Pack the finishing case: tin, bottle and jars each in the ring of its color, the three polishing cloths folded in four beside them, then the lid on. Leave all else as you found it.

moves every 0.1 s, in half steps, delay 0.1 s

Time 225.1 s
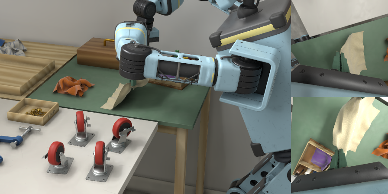C526 R499686720500600500406500467002e561620763 L488694678499600500429499571002e492640601

R526444489 L520436490
R528442488 L520436490e506460492
R536448488 L526438489498500501500e507462494
R544454486 L536442486e506468492
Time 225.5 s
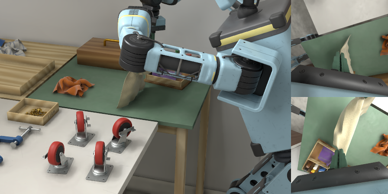C526 R505673717500600500406500467002e565613764 L493680676500600500430500571002e493632599

R549462483 L545452484
R553470481 L551462482
R557480482e529478509 L557474480
R561488481 L563484481
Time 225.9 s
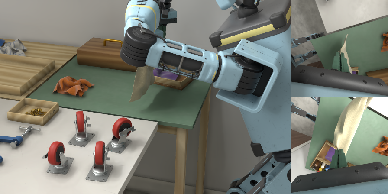C526 R516665714500600500406499467002e571608767 L503670672499600499429500571002e494626597

R563492481 L567488480e506480490
R562492483 L565490480
R562492483e519502516 L565492480
R559492482502500499500e513510517 L563494481
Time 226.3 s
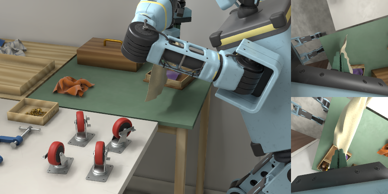C526 R530663709500600500406499467002e578604769 L518667668499600499429500571002e495622595

R548494485e510502508 L550494486
R533496491 L535496491
R515498496499500498500 L517498493
hold
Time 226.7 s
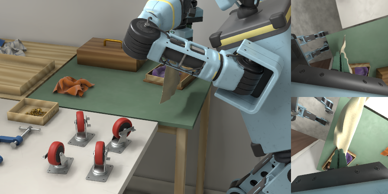C526 R540662707500600500406500467002e581605771 L528666665499600499429500571002e496620595

L500500500
hold
hold
hold
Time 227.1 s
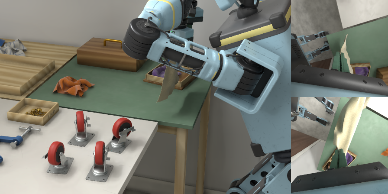C526 R540662707500600500406500467002e581605771 L528666665500600499429500571002e496619595

R500500500
hold
hold
hold
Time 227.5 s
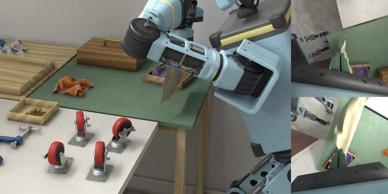C526 R540662707500600500406500467002e581605771 L528666665500600499429500571002e496619595

hold
hold
hold
hold
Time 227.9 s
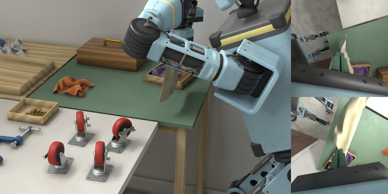C526 R540662707500600500406500467002e581605771 L528666665499600499429500571002e496619595

hold
hold
hold
hold
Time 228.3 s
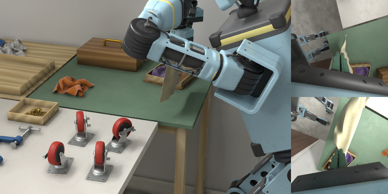C526 R540662707500600500406500467002e581605771 L528666665499600499429500571002e496619595

hold
hold
hold
hold
R492510502 L492510502
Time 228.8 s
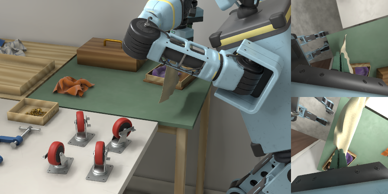C526 R540662707500600500406500467002e581605771 L528666665499600499429500571002e496619595

R483520505 L483520505
R475528507 L475528507
R469534508 L469534508
R465536509 L465536509
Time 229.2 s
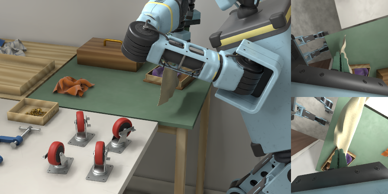C526 R536665708500600500406500467002e579607771 L525670666500600499430500571002e495622595

R463534510 L462534512
R461530510 L459530511
R459528511 L459528511e495512497
R458526512 L459528511
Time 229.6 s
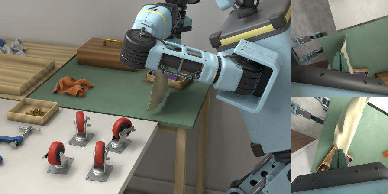C526 R528673710501600500406501467002e574611771 L516677668500600499430501571002e493628595

R458526512 L458526512
R458526512e481512491 L458526512
R458526512 L458526512
R459526511 L458526513
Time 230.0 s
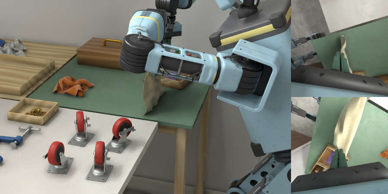C526 R519679712501600500406501467002e569615769 L507683671500600499430501571002e493631595

R459528511 L460528513
R458528512 L459528511
R459528511 L459528511
R459530511 L459530511
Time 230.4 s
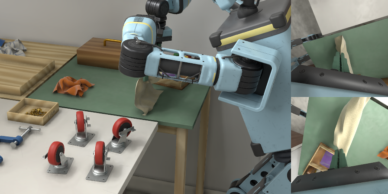C526 R510685715501600500406501467002e565619767 L498690673500600499430501571002e492636597

R459530511499500502500 L461530510
R461530510e482514486 L459530511
R459528511 L460528513e499512513
R459528511 L461528510e500512515
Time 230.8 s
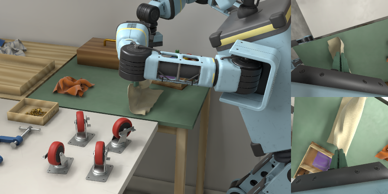C526 R501692717500600500406500467002e560624765 L489696676500600499430501571002e491640599

R461528510 L461528510e501510510
R469524508 L469524508
R479514506 L479514506
R490506503 L490508503
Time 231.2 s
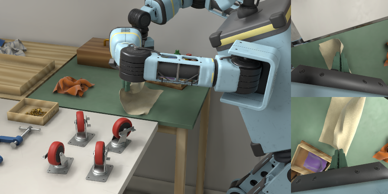C526 R493698720500600500406500467002e556628761 L481702678500600499430501571002e492642602

hold
hold
hold
R506502498498500494500 L504500499499500496500
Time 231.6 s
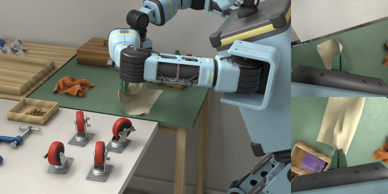C526 R491699720500600500406500467002e555629761 L480703678499600499430500571002e492643602

R513506494497500490500 L510500497497500490500
R521510492496500486500 L514502498496500486500
R526512491495500483500 L515502496496500485500
R528514490495500481500 L519502495495500483500
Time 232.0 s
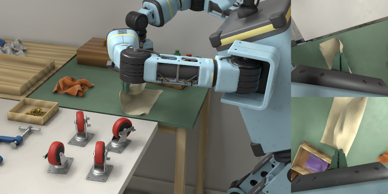C526 R495700719508600498406507467002e555630760 L482703678507600497430507571002e492644603

R530514490494500479500 L521504494495500481500
R534518489494500479500 L523510494495500481500
R536522488495500481500 L527512493495500481500
R536524488495500483500 L529514492495500481500
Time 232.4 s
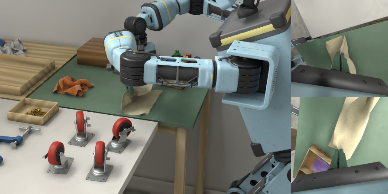C526 R502704716523597493408520466002e553634760 L487705676521598493432520570002e492647604

R539524490495500483500 L531518492495500483500
R539524490495500483500 L533520491495500483500
R534524489495500483500 L533518491495500483500
R526520491496500486500e495510495 L527514493496500485500
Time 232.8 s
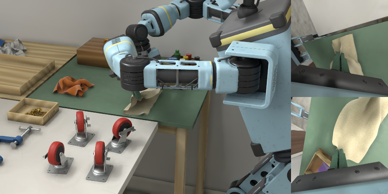C526 R510709714535593490411530465002e553638760 L494709675534593490435531569002e492651604

R519512495497500490500e497502497 L519510495497502490500
R510504497e500502500 L510506497498502494500
R504502499e501506502
Re500500500
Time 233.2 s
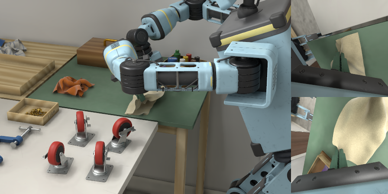C526 R514711713541591488413535465002e553640760 L497711674540591488438537569002e492654605

hold
hold
hold
hold
R492502502501500502500 L492502502501500504500
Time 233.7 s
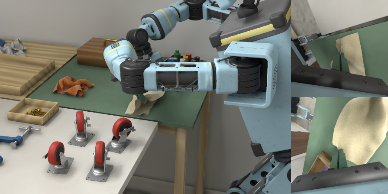C526 R514712713541591488413535465002e553640760 L497711674540591488438537569002e492654605

R485506504502500506500 L485504504502500506500
R479508506503500510500 L479508506502500508500e500490506
R475512509503498512500 L473512507503500512500
R477516508504498514500 L475516509504500514500
